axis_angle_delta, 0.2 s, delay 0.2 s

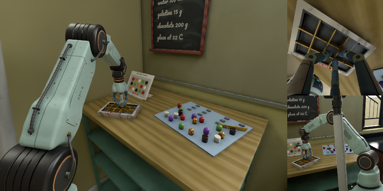R 439 349 53, 1 0 -100, 50 -87 0, 18, tips 0 -17 147, 15 9 147, -15 9 147. Base. Camera -34 -344 454, 64 67 -39, 71 -70 -3

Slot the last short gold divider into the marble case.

position: 2.1 -5.1 4.3; rotation: 0.17 -0.35 0.92 2.6; gripper: 1.9; thumb: 0.0 0.0 0.0; index: 0.0 0.0 0.0; middle: 0.0 0.0 0.0
base: 0.0 0.0 0.0
